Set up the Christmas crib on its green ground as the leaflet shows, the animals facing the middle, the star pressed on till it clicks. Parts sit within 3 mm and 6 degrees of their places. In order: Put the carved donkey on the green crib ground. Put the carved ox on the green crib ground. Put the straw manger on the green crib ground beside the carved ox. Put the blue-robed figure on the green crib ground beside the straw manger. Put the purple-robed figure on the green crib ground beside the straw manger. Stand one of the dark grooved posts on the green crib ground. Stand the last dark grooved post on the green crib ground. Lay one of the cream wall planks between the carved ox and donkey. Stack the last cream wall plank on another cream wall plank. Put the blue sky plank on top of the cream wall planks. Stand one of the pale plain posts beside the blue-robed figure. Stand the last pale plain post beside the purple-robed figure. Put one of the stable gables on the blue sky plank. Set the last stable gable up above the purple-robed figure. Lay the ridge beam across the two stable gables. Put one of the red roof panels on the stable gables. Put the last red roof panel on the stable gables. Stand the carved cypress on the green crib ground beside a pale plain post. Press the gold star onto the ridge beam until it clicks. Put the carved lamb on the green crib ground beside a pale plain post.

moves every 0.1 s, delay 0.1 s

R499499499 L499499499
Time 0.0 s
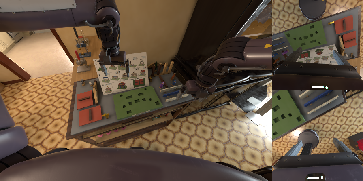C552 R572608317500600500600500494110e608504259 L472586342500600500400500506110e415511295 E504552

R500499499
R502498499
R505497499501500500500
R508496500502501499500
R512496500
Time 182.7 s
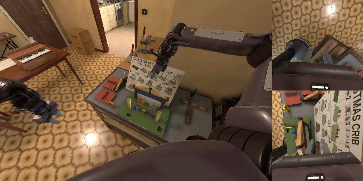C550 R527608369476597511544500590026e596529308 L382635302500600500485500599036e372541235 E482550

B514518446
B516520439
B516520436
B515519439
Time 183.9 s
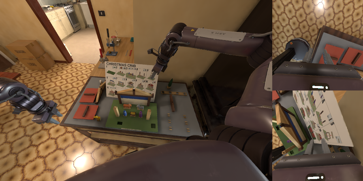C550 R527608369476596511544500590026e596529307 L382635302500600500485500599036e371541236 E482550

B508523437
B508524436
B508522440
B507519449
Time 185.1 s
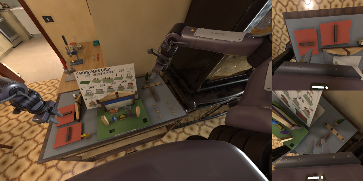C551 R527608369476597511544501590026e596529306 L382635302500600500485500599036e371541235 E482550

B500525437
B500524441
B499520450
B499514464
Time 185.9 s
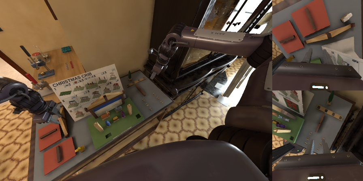C550 R527608369476597511544500590026e596529309 L382636302500600500485500599036e373541233 E482550

hold
hold
hold
hold
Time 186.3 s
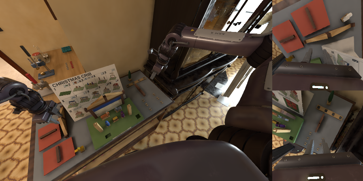C550 R527608369476597511544500590026e596529308 L382635302500600500485500599036e373541233 E482550

hold
R498506501501496499500 L497501502500496500500
R495513503502491498508 L494502504500492500500
R492517505503484497500 L492502505500485500500
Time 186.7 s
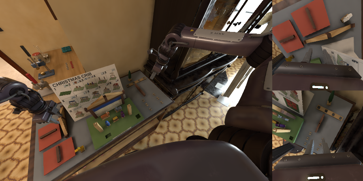C550 R526609370477597511542499591026e595529309 L381636302500600500483500598036e373541233 E482550

R491519506504476495500 L492502504500477500500
R491519506505472494500e480505514 L493502503500472500500
R491518505505470494500 L493502503500470500500
R493517504505468495500 L494501504500469500500
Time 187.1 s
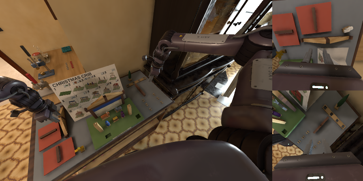C551 R522618373481598509503491600034e586531315 L378637305501600500447500585036e374543235 E482550

R493516505505468495500e480507512 L495501503500469501500
R494516505505469495500e479508512 L495501503500469501500
R494516504504468495500e478506511 L495502503500469500500
R494515504503468495500e479508510 L495502503500469500500
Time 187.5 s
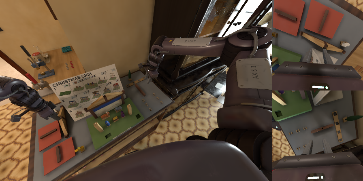C551 R519626375484599507455487588034e578533319 L375638307500600500414500550036e374545237 E482550

R494514504503468495500e477508510 L495501503500469500500
R494515504503468495500e477508509 L494501503500468500500
R494515504503468495500e478510508 L494502503500469500500
R494514504503468496500e478513508 L495503503500470500500
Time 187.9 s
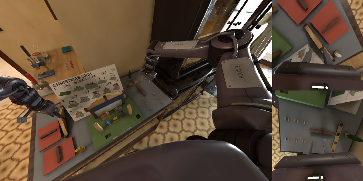C551 R516633378489599505417489555034e570536323 L372639309500600500400500504036e374547238 E482550

R494514505502468496500e477512507 L495502504500471500500
R494515505501468496500e474513507 L496502503500473500500
R493516504501468496500e473514506 L496503502500477500500
R493517505501468497500e473513504 L496504502500482501500
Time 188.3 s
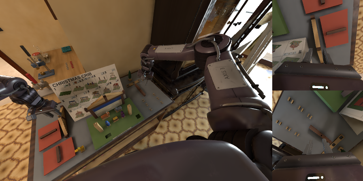C551 R513639380493600503401493514034e563540325 L370641310501600500406500466036e375548240 E482550

R494518505501469497500e471516503 L498504501500486501500e502503507
R494516505500472497500e472519503 L499505501501491500500
R494516504500475498500e474519502 L500506500501496500500
R495516502500479498500e476519500 L501505499500499500500
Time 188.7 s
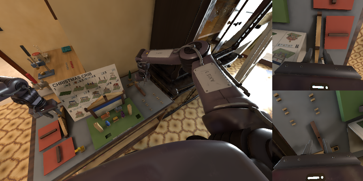C551 R509648383498600501407498463034e550548326 L368644311500600500416500445036e375550241 E482550

R497514502500484498500e477518499
R499512501500491499500e482516499
R501510499500496500500
R502505498
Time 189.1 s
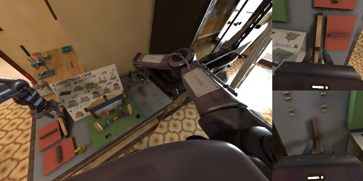C551 R507654384500600500416500445034e545553326 L368644311500600500417500445036e376550241 E482550

hold
hold
hold
hold
hold
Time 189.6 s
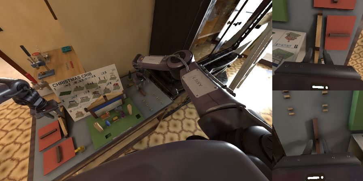C551 R507655384500600500417500445034e545554326 L368644311500600500417500445036e375550241 E482550

hold
R503500498 L502498499
L503498499
hold
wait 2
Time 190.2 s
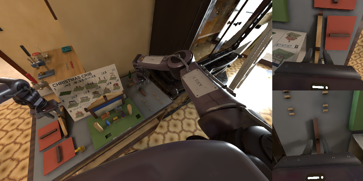C551 R507655384500600500417500445034e545554326 L368644311500600500417500445036e375550241 E482550

L502509498
L503519498500499500500
L502525498
L501526499
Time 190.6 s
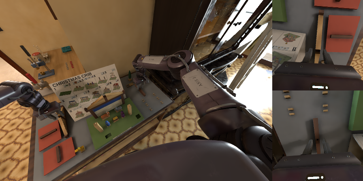C551 R507655384500600500417500445034e545554326 L369652311500600500417500444036e376553243 E482550

L502521499
L502512499
L501505499500500501500
hold
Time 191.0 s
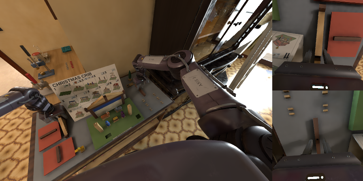C551 R507655384500600500417500445034e545554326 L369659311500600500417500444036e377556244 E482550

hold
L502498499500500500464
hold
hold
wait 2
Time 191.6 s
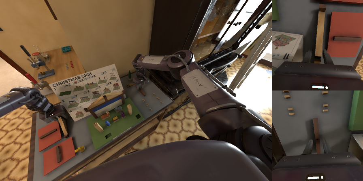C551 R507655384500600500417500445034e545554326 L369659311500600500417500444032e377556244 E482550

hold
hold
hold
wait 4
L501490499
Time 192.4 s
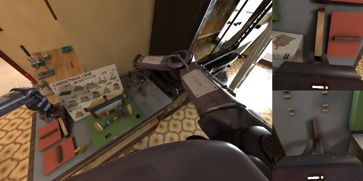C551 R507655384500600500417500445034e545554326 L369659311500600500417500444018e377556244 E482550

L502479498
L508467496e498485494
L514458492e496482490
L519451489e496476487
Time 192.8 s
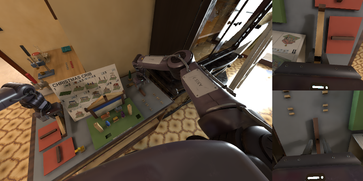C551 R508655384500600500417500445034e546554326 L372645309500600500417500444018e375550239 E482550

L523448487e498471488
L524447487e501467491
L524447487e503467492
L524448487e504470492
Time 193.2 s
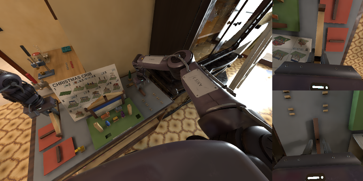C551 R507655384500600500417500445034e545554326 L381623305500600500417500444018e374536232 E482550

L524447487500502500500e507467492
L523447486500508500500e509466492
L523448486499514500500e512465493
L523452488499518500500e515463495
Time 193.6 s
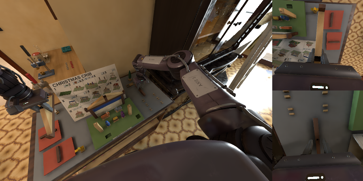C551 R507655384500600500417500445034e545554326 L391600299500600501411500454018e377522226 E482550

L523457490499519500500e517465496
L525466493499518500500e515472499
L528475496500518500500e513479503
L533486499500518499500e511485509
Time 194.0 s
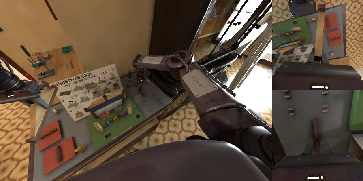C551 R507655384500600500417500445034e545554326 L402585296499600500402499481018e383510224 E482550

L537497502500519499500e511489515
L540507506500522500500
L543515508500524500500
L546521510500527500500
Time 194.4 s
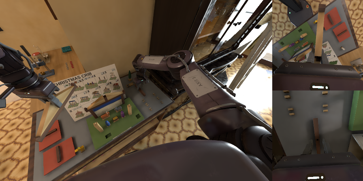C551 R507655384500600500417500445034e545554326 L419588299499600500401499514018e387507232 E482550

L549524511500529500500e518495537
L550526511500529499500e519500540
L551526510500529499500
L550526509501527499500
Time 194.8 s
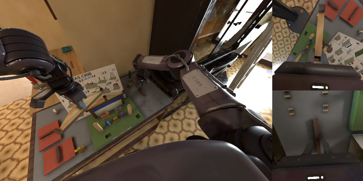C551 R507655384500600500417500445034e545554326 L441599304499600499417500556018e396506249 E482550

L548525508501524499500
L542523506501520500500
L536521505501515500500e527505530
L527519504500511499500e522506523
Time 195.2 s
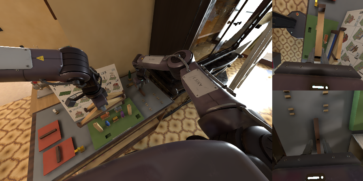C551 R507655384500600500417500445034e545554325 L459611307499600500439500579018e407508264 E482550

L518517503500508499500
L509514501
L502510499501501500500
hold
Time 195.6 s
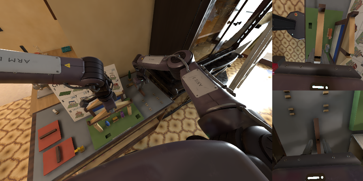C551 R507655384500600500417500445034e545554325 L465617309500600500445500583018e411511269 E482550

L499501498
hold
L500499499
hold
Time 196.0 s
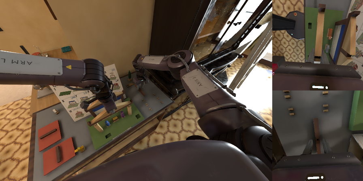C551 R507655384500600500417500445034e545554326 L465618309500600500445500583018e411512270 E482550

hold
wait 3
L498499498
hold
hold
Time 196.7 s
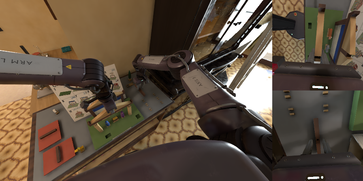C551 R507655384500600500417500445034e545554326 L464618308500600500445500583018e411512269 E482550

hold
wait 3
L500501498
L501503497
L501504497501500501500
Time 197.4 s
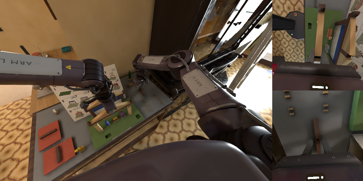C551 R507655384500600500417500445034e545554326 L464619308500600500445500583018e411512270 E482550

L500503498
L500503499
L500504499
L500504499
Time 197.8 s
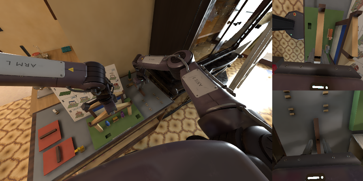C551 R507655384500600500417500445034e545554326 L464621308499600501445499583018e411513271 E482550

L500504499
L500504498
L500504498
hold
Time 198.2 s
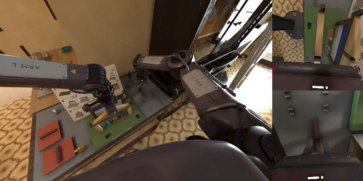C551 R507655384500600500417500445034e545554326 L464623308499600501445499583018e411514272 E482550

L499501499
hold
hold
R500505498
R500511498
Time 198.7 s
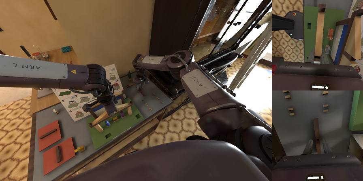C551 R507656384500600500417500445034e544555326 L464623308499600501445499583018e411514272 E482550

R500514498
R500513498e490517498
R500511497e492516497
R501507498
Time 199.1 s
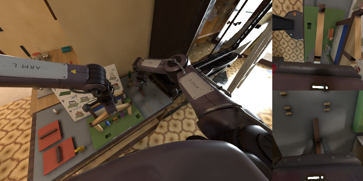C551 R507662384500600500417500445034e542560325 L464623308499600501445499583018e411514272 E482550

hold
R500500498
R500499497500500500466 L500502498500500500515
L500502498500500500508
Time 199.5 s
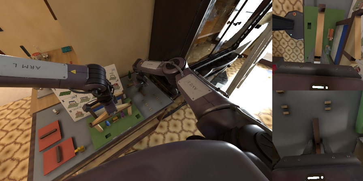C551 R507664384500600500417500445034e542561325 L464623308499600501445499583018e411514272 E482550

hold
hold
hold
hold
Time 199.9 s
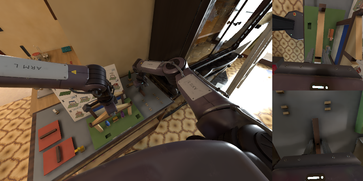C551 R507664384500600500417500445016e542561325 L464623308499600500445499583026e411515272 E482550

hold
hold
hold
hold
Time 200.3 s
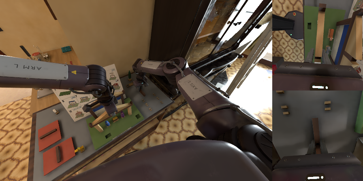C551 R507664384500600500417500445015e542561325 L464623308499600501445499583026e411515272 E482550

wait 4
R500499497
R499499497
hold
hold
R501498497
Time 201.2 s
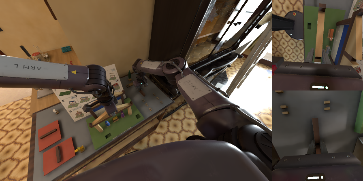C551 R507664384500600500417500445015e542561325 L464623308499600501445499583026e411515272 E482550

R501497497 L500498499
R501489498 L500489499
R500480496 L500480499
R496471489 L499475498e500487491
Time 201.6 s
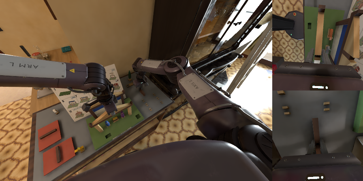C551 R507659383500600500417500445015e544557325 L465619308499600501445499583026e411512270 E482550

R491466480 L496475496e499486489
R486461472 L487481491
R482458466 L475489486499500501506
R480456464 L460496482499499502500
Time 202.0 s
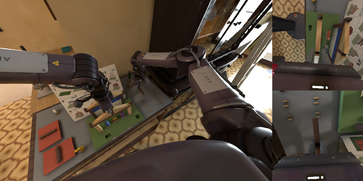C551 R501643373499600500417500445015e553546326 L458611305499600500445499583026e406508263 E482550

R478456463e503473497 L449502479498499502500e471501472
R476459462e495470495 L444509479498499502500e468508472
R473463461e489469494 L443514482498499502500e466519476
R470468461e483471493 L444519487498499503500e469525481
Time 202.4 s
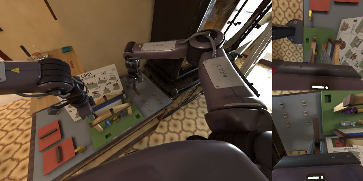C550 R491625357500600500417500445015e554533324 L435614297496600497443500582032e391512250 E482550

R467472460e478474492 L444523492498499504500e474527484
R464476460e473479492 L445524494498499504500
R463478460e470480490 L445525495498499504500e483523488
R464480461e470484490 L445525495498499504500e484525489
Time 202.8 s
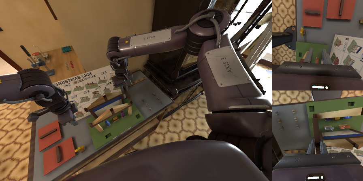C551 R475614339500600500417500445015e544522320 L410625294492599494442500582032e381522242 E482550

R466482462e470486489 L445525494498499504500e487523490
R470484467e472486487 L446524495498499504500e489523491
R475487472e475491488 L446524495498499504500e490526492
R481493478 L447524496498499503500e492524494
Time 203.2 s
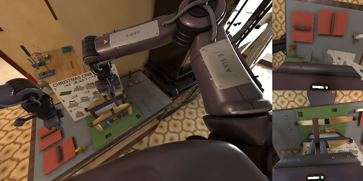C550 R462607325500600500417500445015e534515315 L386636291487599490441501581032e376533236 E482550

R486499483 L448524496499499503500e494523496
R493504491 L453521497499499503500e496520499
R498507496 L460518497499499503500e497519499
R501505498 L468516498e498518501
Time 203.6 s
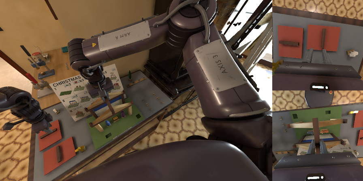C550 R457608320500600500417500445015e530517314 L365647290484598487440501580032e374542234 E482550

L477515497e499515502
L487513497
L495509498500500501500
L499504499
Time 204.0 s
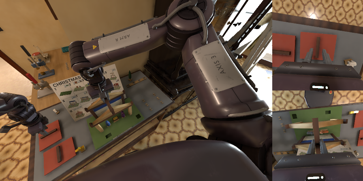C550 R457609320500600500417500445015e530517314 L357653288484598487440501580032e374547234 E482550

hold
hold
L502499499
hold
hold
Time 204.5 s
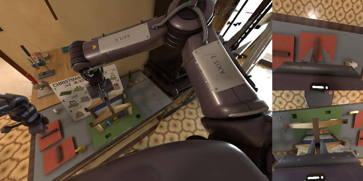C550 R457609320500600500417500445015e529517314 L357654288483598487440501580032e374547234 E482550

hold
hold
R503500500
R503500501 L503498500
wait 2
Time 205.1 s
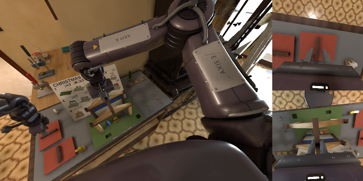C550 R457609320500600500417500445015e530517314 L358653289483598487440501580032e373547234 E482550

hold
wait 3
R502500499499500502500
R502501499496500505500
R502501499494500508500
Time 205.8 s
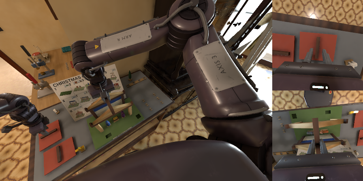C550 R458610320497600497417496445015e533518316 L358653289483598487440501580032e374547235 E482550

R502501500494500509500
R502501499494500509500
R501501499494500509500
R501502498495500507500
